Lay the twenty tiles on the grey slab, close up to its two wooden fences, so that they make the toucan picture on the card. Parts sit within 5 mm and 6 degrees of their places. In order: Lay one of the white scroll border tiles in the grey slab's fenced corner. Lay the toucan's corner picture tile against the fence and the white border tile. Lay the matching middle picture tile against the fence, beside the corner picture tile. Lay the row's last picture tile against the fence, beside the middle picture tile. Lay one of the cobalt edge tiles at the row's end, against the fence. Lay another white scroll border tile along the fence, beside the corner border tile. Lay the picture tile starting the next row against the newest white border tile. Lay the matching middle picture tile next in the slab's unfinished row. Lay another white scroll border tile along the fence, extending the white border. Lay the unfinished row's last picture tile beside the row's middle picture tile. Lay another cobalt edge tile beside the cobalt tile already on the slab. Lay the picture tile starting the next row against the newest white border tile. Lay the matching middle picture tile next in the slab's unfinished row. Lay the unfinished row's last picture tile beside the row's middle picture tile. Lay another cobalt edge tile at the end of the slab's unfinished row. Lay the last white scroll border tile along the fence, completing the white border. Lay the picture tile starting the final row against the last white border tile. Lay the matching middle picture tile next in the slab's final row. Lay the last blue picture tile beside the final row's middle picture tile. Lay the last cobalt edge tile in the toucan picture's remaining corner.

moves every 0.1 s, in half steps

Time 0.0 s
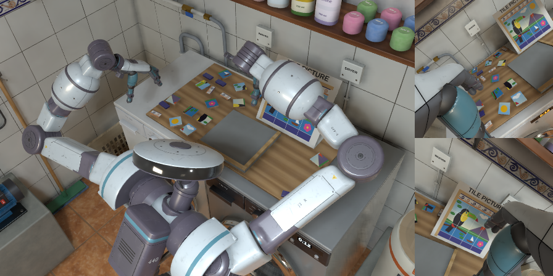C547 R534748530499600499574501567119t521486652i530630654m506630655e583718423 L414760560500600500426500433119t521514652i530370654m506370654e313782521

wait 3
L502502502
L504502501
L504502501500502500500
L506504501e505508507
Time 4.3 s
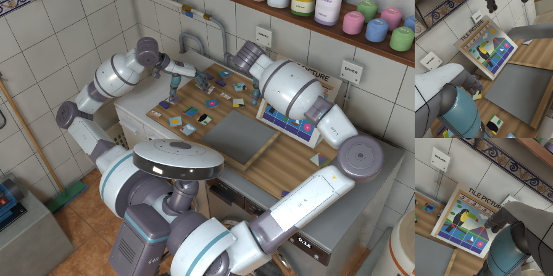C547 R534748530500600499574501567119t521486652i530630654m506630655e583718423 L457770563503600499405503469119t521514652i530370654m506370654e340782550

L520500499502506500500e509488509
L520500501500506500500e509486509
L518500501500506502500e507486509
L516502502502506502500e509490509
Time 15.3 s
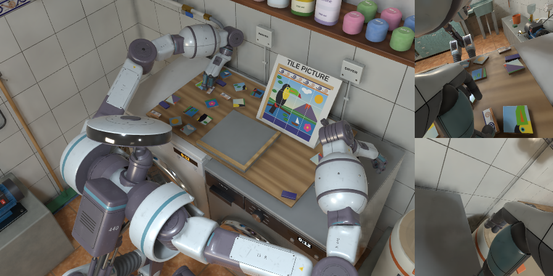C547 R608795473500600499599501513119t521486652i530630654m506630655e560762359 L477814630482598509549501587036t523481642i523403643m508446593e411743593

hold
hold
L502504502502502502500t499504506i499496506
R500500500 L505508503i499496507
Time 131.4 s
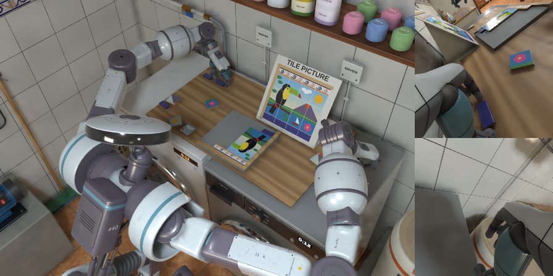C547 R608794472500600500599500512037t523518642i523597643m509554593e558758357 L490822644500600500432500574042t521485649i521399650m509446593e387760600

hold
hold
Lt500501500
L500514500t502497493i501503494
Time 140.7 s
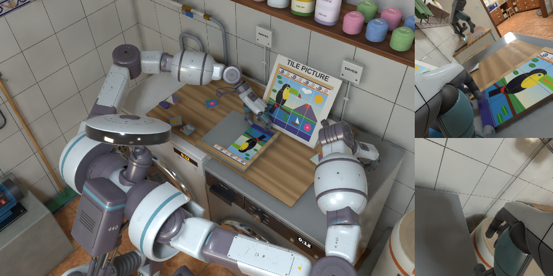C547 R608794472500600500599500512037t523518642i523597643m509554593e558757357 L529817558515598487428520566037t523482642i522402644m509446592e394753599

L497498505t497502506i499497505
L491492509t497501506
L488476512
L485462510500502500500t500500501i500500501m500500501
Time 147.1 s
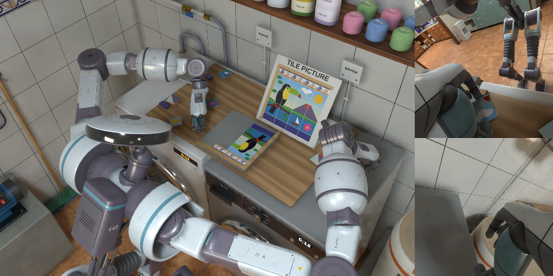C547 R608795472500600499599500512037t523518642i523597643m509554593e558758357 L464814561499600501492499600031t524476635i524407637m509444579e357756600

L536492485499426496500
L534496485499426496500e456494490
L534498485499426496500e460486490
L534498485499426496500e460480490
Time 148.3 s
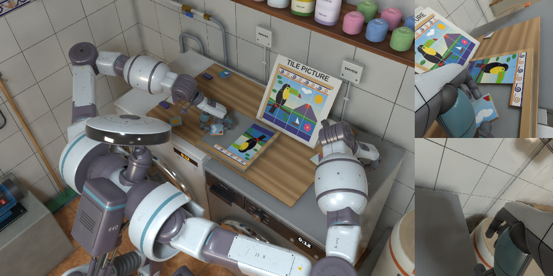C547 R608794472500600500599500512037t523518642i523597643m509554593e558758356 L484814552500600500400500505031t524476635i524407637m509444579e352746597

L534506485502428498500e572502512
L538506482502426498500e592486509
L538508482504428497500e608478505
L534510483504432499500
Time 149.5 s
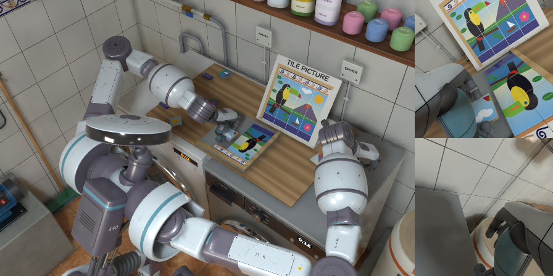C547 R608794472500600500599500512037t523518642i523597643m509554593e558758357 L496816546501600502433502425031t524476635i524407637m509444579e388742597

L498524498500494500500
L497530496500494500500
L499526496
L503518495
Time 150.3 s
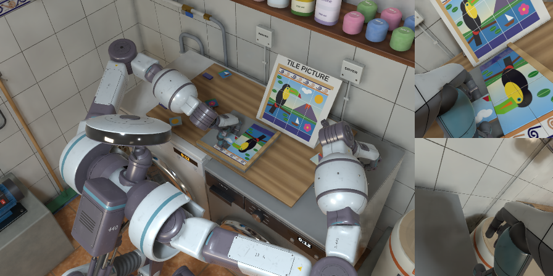C547 R608794472500600500599500512037t523518642i523597643m509554593e558758357 L497822545501600501436502423031t522476635i524407637m509444579e393746598

hold
hold
Lt502495499i501506499
L500504498t500498500i500502500
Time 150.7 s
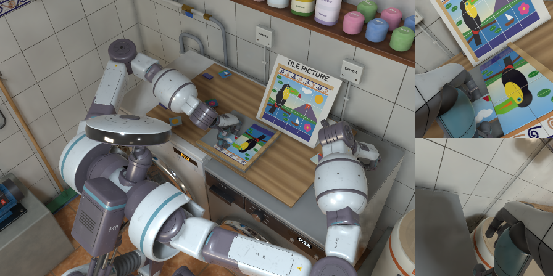C547 R608794472500600500599500512037t523518642i523597643m509554593e558758357 L497822545500600501436501423031t522476635i524407637m509444579e392746598

L500498498t500500501i500500501
L500492498t500501502i500499502e500486498
L498490500t499501502e496486499
L496488503500500500500t498500502i499499503
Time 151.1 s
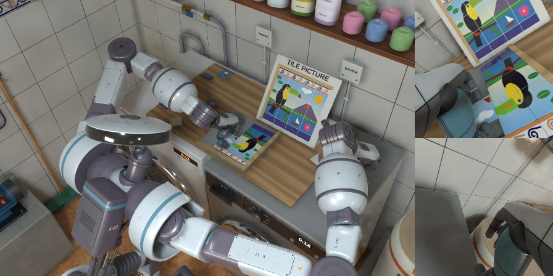C547 R608794472500600500599500512037t523518642i523597643m509554593e558758356 L497821545501600502436502423033t522478637i524405639m509444579e392744597

L495490509491500507500t499502504i499497505m500501503
L496490511484500514500t499502504m500500507
L493490505478500517500t500502503m500500507
L491490491480500515500t501501501m500500507
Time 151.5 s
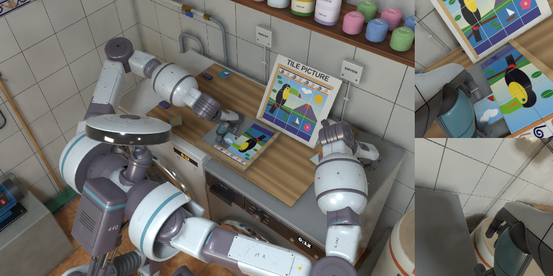C547 R608794472500600500599500512037t523518642i523597643m509554593e558758357 L495819546493599493436490423036t521480641i523402644m509445585e389744598

L485494480487500510500t502502501m500501506
L480498473m500501505e502492498
L480500473e502492498
L485498478e502492498
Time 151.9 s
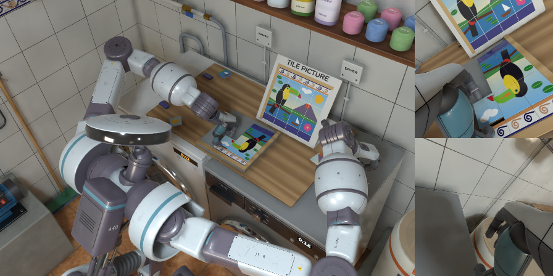C547 R608794472500600500599500512037t523518642i523597643m509554593e558758357 L491819540489599487437483424038t523482642i523402644m509446592e389743598

L490500485
L493500491
hold
L497502496i500502500
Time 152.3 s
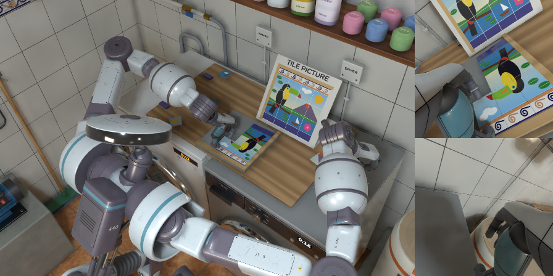C547 R608794472500600500599500512037t523518642i523597643m509554593e558758357 L490818539489599487437483424039t523482642i523400644m509446592e389742597

hold
Li500503500
Li500504500
R495504507500496500500t499497505i499503505 L500500502
R489512520500492500500t499497506i499502506 L505496507i500505500
R478522542500484500500i499503505 L510482511
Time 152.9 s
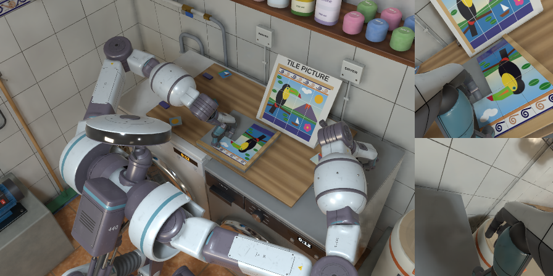C547 R606796474500600499599500516042t522515648i522600649m509554593e559758357 L491818540489599487437483424037t523482642i523403644m509446592e389742597

R466532561500478500500 L510464511i500503500
R459540577500472500500 L499456522500498500500i500499500
R454546584500470500500e518494542 L478464542502492500500i500498500e452482501
R452546588502468500500e517492546 L455472567504488497500m500500501e420490504
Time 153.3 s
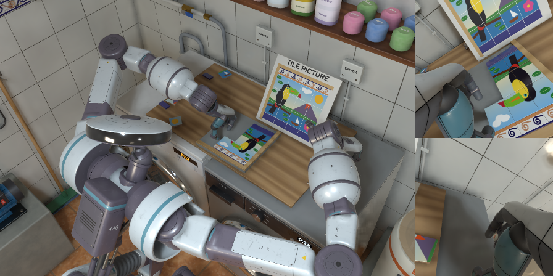C547 R598804489500600499594500534042t522515649i521602650m509554593e562758364 L489810545489599488439484422037t523482642i523403644m509446592e385740597

R448546590502468500500e517496550 L438476586504484497500e396502505
R452546586502468500500e517502550 L430480599504482497500i500499500e383512503
R457544579502470500500e517504550 L428484603506480497500e386514496
R465536564502476500500e512502541 L428486603506480497500e388518492
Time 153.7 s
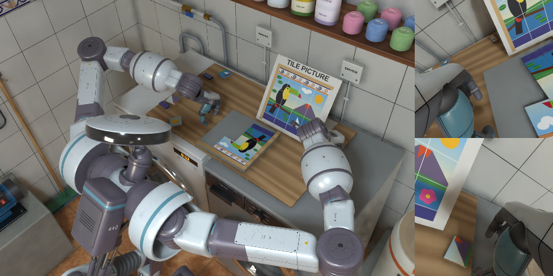C547 R589813506501600499585500553042t522515649i521602650m509554593e566757375 L476806565493599489449487415037t523482642i523402644m509446593e363741598

R474526546502484500500 L428488601506482497500e391522488
R486512526502490500500 L428488601506482499500e399526486
R494506513 L428486601506480499500e404520482
L428484601506480499500e410522479
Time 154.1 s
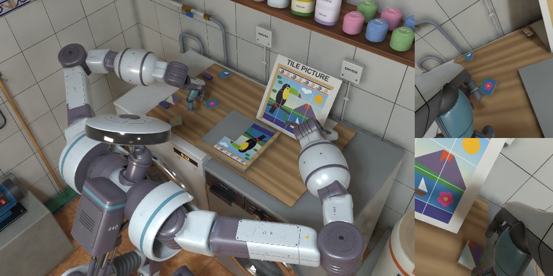C547 R586816511501600500581499558042t522515649i521602650m509554593e567757380 L461804586496600491461491409037t523482642i523402644m509446593e342746595

L430484601508480499500e418522478
L430480603508480499500e424522477
L428482601506480499500e432522476
L428482601506482499500e436522475
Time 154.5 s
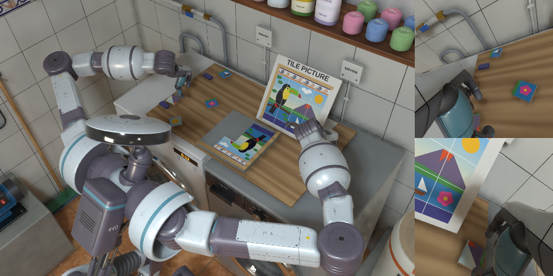C547 R587816511501600500581499558042t522515649i521602650m509554593e567757379 L447800606499600495473494404037t523482642i523402644m509446593e326750590

L430482601508482501500e444522478
L430482601508480501500
L430482601508480501500
R500500500 L432482599506482499500
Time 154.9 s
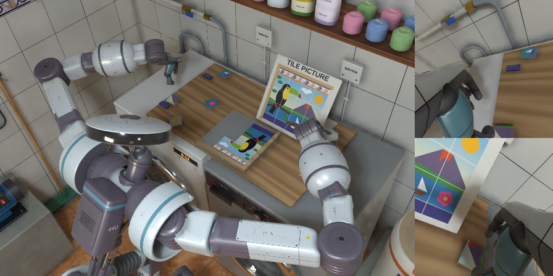C547 R587816511501600500581499558042t522515649i521602650m509554593e567757379 L434796627499600499486499401037t523482642i523402644m509446593e316755586

L436484590506484499500
L448488574506486499500
L463490554506490501500
L480494531504494501500
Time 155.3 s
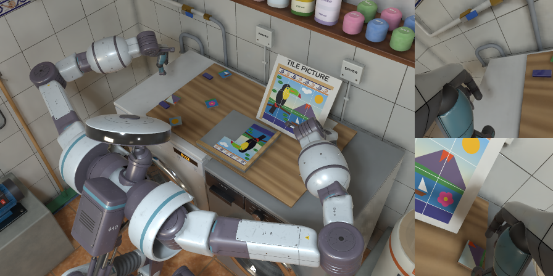C547 R586816511501600500581499558042t522515649i521602650m509554593e567757379 L424794641500600501495501400037t523482642i523402644m509446593e311758583

L492498513
hold
hold
hold
R494520503500498502500
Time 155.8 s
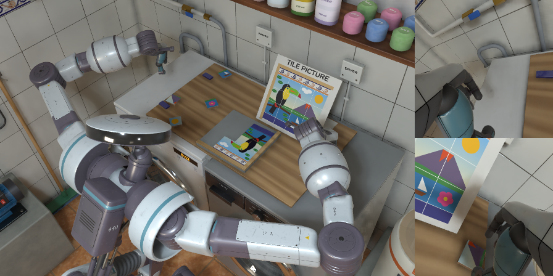C547 R586816511501600500581499558042t522515649i521602650m509554593e567757379 L423794642500600502495502400037t523482642i523402644m509446593e311758583

R491538505
R491546505
R496536503
R500526500
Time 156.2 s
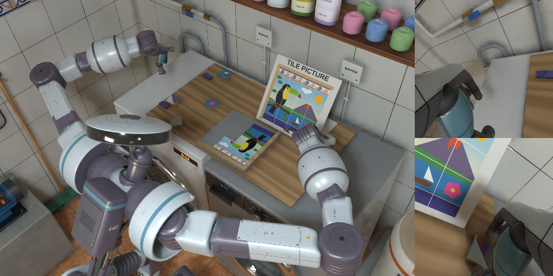C547 R585824512500600500581500559042t522515649i521602650m509554593e568760380 L424794642500600502495502400037t523482642i523402644m509446593e311758583

R500520500502500502500
R500512500
Rt499500500
hold
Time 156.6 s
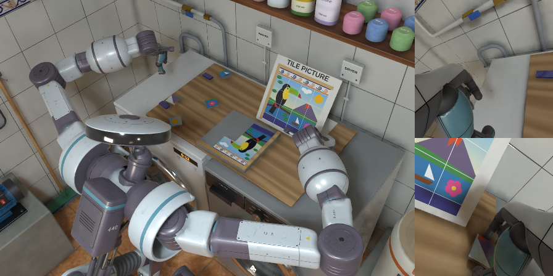C547 R585825512499600501581500559042t521516648i521602650m509554593e568761380 L423794642500600502495502400037t523482642i523402644m509446593e311758583

R502508500500500498500t500499501
hold
Rt500499501
R502514500t501502494i501497494 L502500500
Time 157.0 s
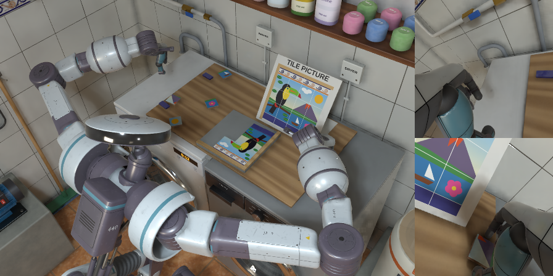C547 R585825512499600500581500559042t521516649i521601650m509554593e568761381 L423794642500600502495502400037t523482642i523402644m509446593e311758583

R502526500t502504491i502495492
R502534500t502505491i501496492
R502534500t502505491i501497494
R504534501t502506493i499501502
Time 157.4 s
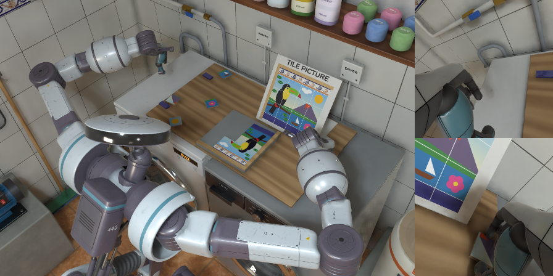C547 R585828512500600501581500559034t523521636i523596639m509554593e568762380 L423794641500600502495502400037t523482642i523402644m509446593e311758583

R502534500
R498532498t500502502i500497500
R498534498t500507502i501491497m500500497
R500534500t501514499i503483494m500499496
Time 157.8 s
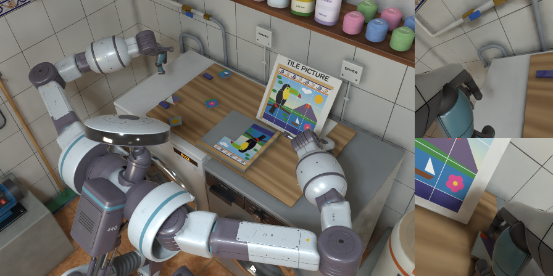C547 R585828512502600503581497559031t524524635i524595638m509554592e568763380 L423793641500600502495502400037t523482642i523402644m509446593e311758583

Rt501516498i503481495m500500496
Rt502516496i503482494m500500496
R502526500t502515497i502484495m500500496e501496506
R500510500t502512498i502487496m500500496
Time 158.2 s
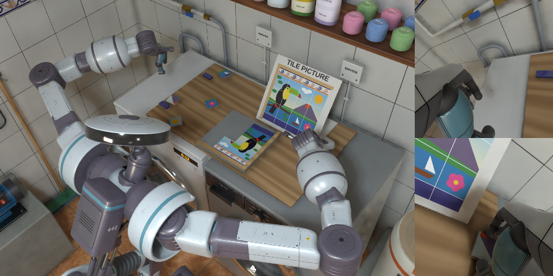C547 R585829512500600502581499559029t523524634i524593636m509554586e568762380 L423794641500600502495502400037t523482642i523402644m509446593e311758583

R500492498t501511499i501489498m500500496
R500480498t501510499i501490498m500500496
R500468498t501509499i501491498m500500496
R498458500m500501497
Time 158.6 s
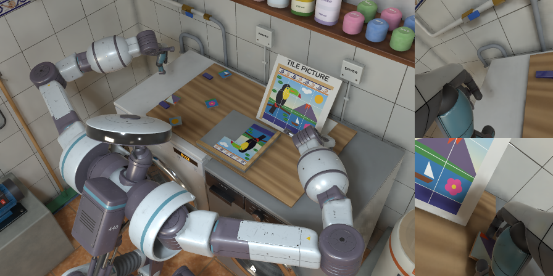C547 R585825512500600501581500559030t523523635i524593636m509554581e568761380 L424794642500600502495502400037t523482642i523402644m509446593e311758583

R494456503500498500500t501508498i501492498m500501498
R474460514500484500500m500502498
R445470526500468500500m500501499e501486506
R415474541500450500500e502482514 Le502498500
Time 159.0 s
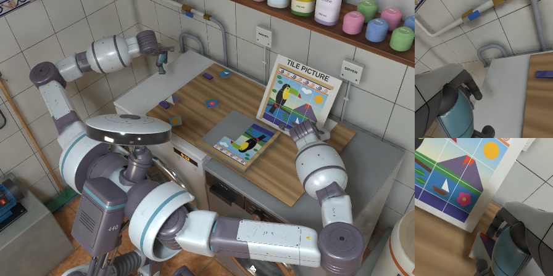C547 R580818514500600501574499567031t524523635i524593636m509556579e567759380 L424794642500600502495502400037t523482642i523402644m509446593e311758583

R398474549500440500500e504484526
R386478553498434500500e507490531
R385480555500432500500t500507499i501493499e506486542
R385490555500432502500
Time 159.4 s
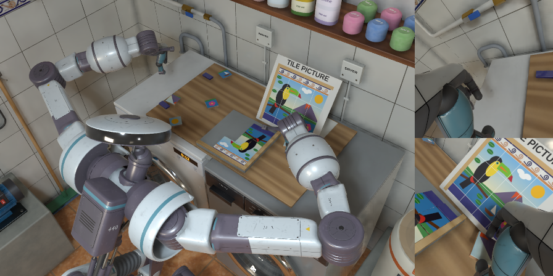C547 R559813524500600500539500592031t524523635i524593636m509556579e569756387 L424794642500600502495502400037t523482642i523402644m509446593e311757583

R383494557500432502500
R383498557500432502500e506496572
R383500557500430502500e508498582
R383506559500432502500e507502588
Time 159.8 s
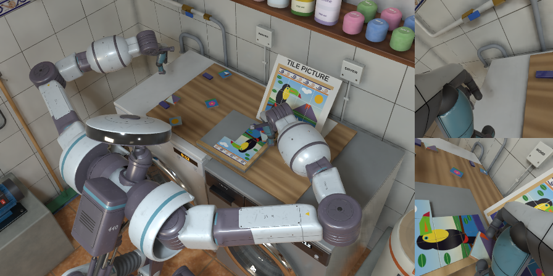C547 R533812537501600500487500599031t523523635i524593637m509556579e570754400 L424794642500600502495502400037t523482642i523402644m509446593e311757583

R383512559501432504500e504512598
R383514559501432504500e500518609
R385520557500432502500e495524616
R393522554500438502500e490526613
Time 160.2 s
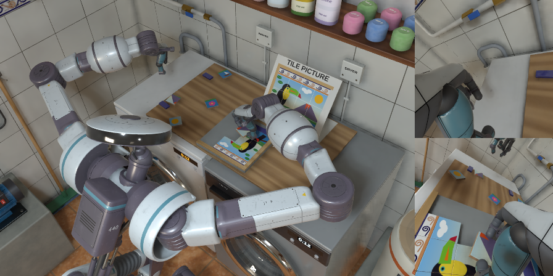C547 R511816549500600500444500583031t523523635i524593637m509556579e570757421 L424794642500600502495502400037t523482642i523402644m509446593e311758583

R406524548500446502500
R428518535500458502500
R451510523500470502500
R475502512
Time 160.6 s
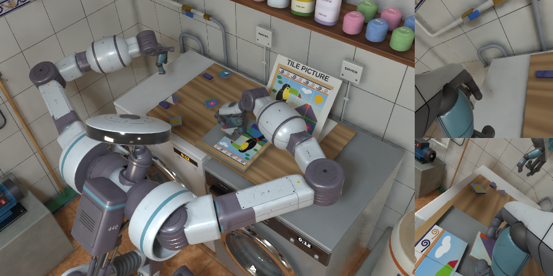C547 R498818555499600500425499566031t523523635i524593637m509556579e568762439 L424794642500600502495502400037t523482642i523402644m509446593e311757583

hold
R500500500500500500500
hold
hold
R500510498500502500500
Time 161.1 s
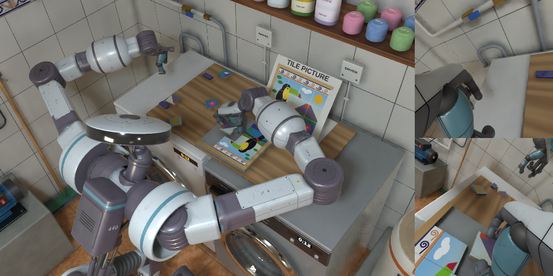C547 R497819556499600500424499565031t523523635i524593637m509556579e568763440 L424794642500600502495502400037t523482642i523402644m509446593e311757583

R501518496500506500500
R501524496e503504492
R499520496e501502496
R495516497e503502493
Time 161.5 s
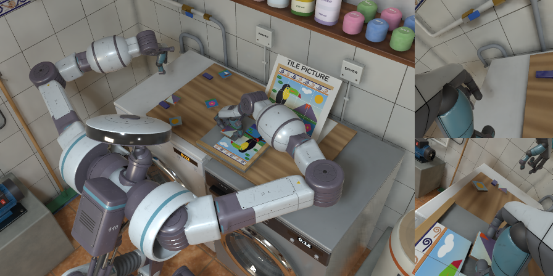C547 R497823555499600500426499567031t523523635i524593637m509556579e568763439 L424794642500600502495502400037t523482642i523402644m509446593e311757583

R493510495
R495508495
R495508495
R497508496
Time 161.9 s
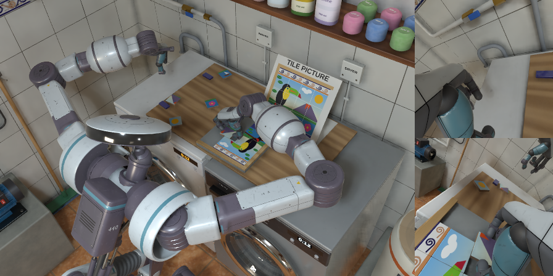C547 R496824554499600500426499567031t522523635i524593637m509556579e568764439 L424794642500600502495502400037t523482642i523402644m509446593e311757583

hold
hold
Rt501504499i501496499
R500504498502500502500t499500500i500499500
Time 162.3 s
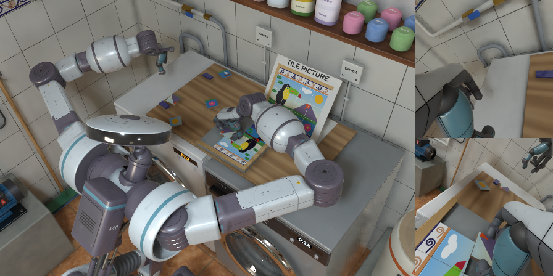C547 R496824554500600500426500567031t522523635i524594637m509556579e568764439 L424794642500600502495502400037t523482642i523402644m509446593e311757583

R500498498t500499501i500500501
R500492498t499499502i500500502
R502490500t498499502i499500503
R503490504500500500500t499499503i499501503
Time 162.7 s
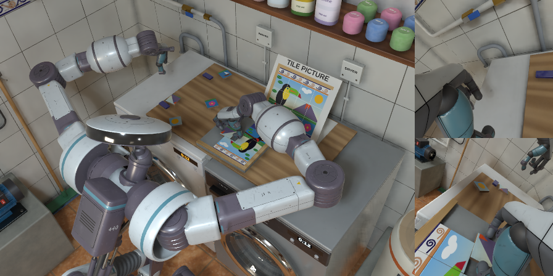C547 R496823554499600501426499567033t521522637i524595639m509556579e568764438 L424794642500600502495502400037t523482642i523402644m509446593e311757583

R503490510493500491500t499497506i499503505
R504488512486500484500m500500501
R505488507481500479500t500498503m500499506e481450549
R510492497483500480500t501499500m500498509e485450533
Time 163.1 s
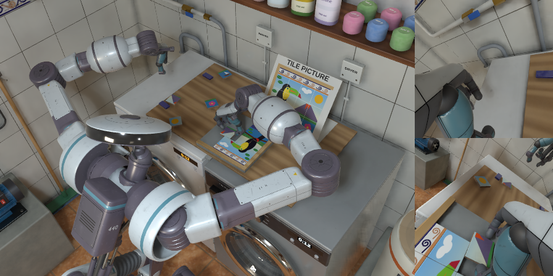C547 R498821555510599491426513566037t520519643i523598644m509555583e566758445 L424794642500600502495502400037t523482642i523402644m509446593e311757583

R518494483490500487500t502499500m500498509
R525498476m500500507
R525498476
R517500481
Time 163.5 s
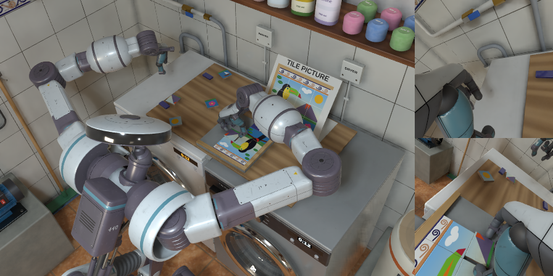C547 R502820551513598488427517566038t522518643i523598644m509554591e566754443 L424794641500600502495502400037t523482642i523402644m509446593e311757583

R510500488
R507500493
hold
R504502497
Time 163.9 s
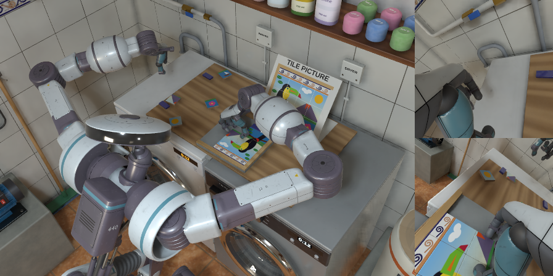C547 R503820549513598488427517566038t522518643i523599644m509554591e567755441 L423794642500600502495502400037t523482642i523402644m509446593e311757583

hold
Ri500498499
hold
R498498502t499497506i499498505
R491494507t499498505m500500501
R487482510t500499504i499500506
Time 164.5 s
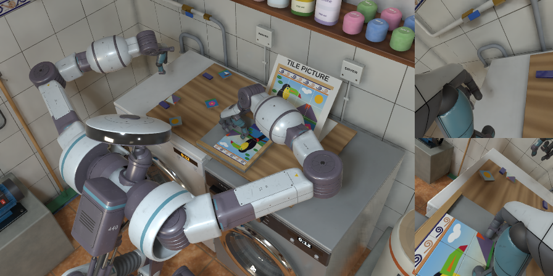C547 R503820550513598488427517566041t521516646i522599647m509554591e567755441 L424794642500600502495502400037t523482642i523402644m509446593e311757583

R487466510i499502504m500500501e492478515
R492460525500510502500i500502501e490470518
R494474553499526504500t500499500i500501499
R495488590499546506500
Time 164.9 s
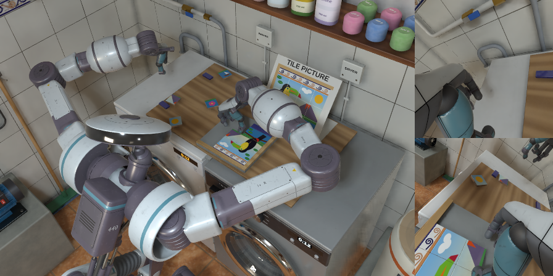C547 R501814553512599488430517569041t522516648i521600651m509554592e565750446 L424794642500600502495502400037t523482642i523402644m509446593e311757583

R495486618501560510500i500501499
R495482634503568510500e461466578
R494482638505572509500e455464581
R492484639507572509500e448464586
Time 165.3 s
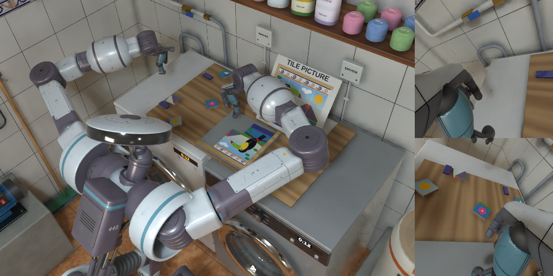C547 R500810580498599485468514594042t521515648i521601650m509554592e557745462 L424794642500600502495502400037t523482642i523402644m509446593e311757583

R490490637509574509500e444468585
R492494639511574506500e434464588
R490498639513574504500e425470594
R490506637513572504500e417484599
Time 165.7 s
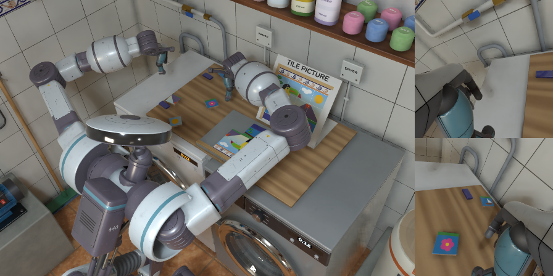C547 R498809608487599493517509598043t521515648i521601650m509554592e544739480 L424794642499600502495502400037t523482642i523402644m509446593e311757583

R490508637513572504500e407490600
R490514637512572502500e392500607
R490516639514572500500e381526614
R487520633514570498500e381568610 Le500500500
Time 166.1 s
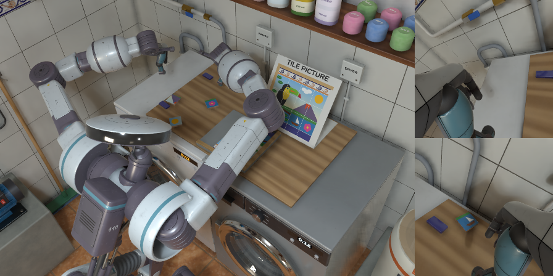C547 R496811635483598507561505579043t521515648i521601650m509554592e524741501 L424794642499600502495502400037t523482642i523402644m509446593e311757583

R490526623512564496500e377598601
R492528598510554497500e379598588
R494526570507540495500e396574562
R496516541505524495500e428546535
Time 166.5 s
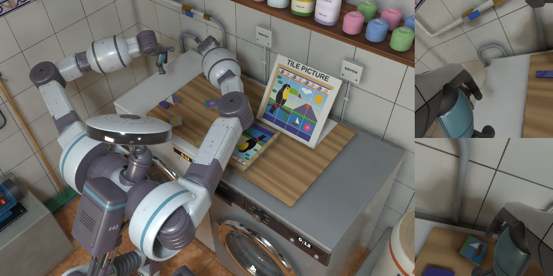C547 R495816656488598517585501552043t521515648i521601650m509554592e501758519 L424794642500600502495502400037t523482642i523402644m509446593e311757583

hold
R501504504504504497500
hold
hold
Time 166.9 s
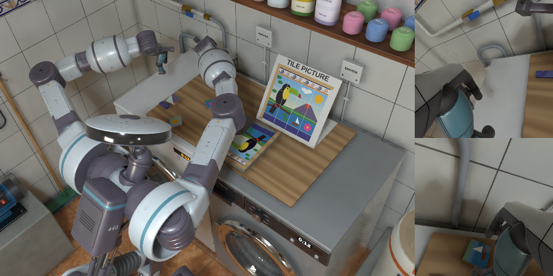C547 R495817658490598519588499548043t521515648i521601650m509554592e497761521 L424794642500600502495502400037t523482642i523402644m509446593e311757583

hold
hold
R501510506500498500500e495520505
R504520512e489534506
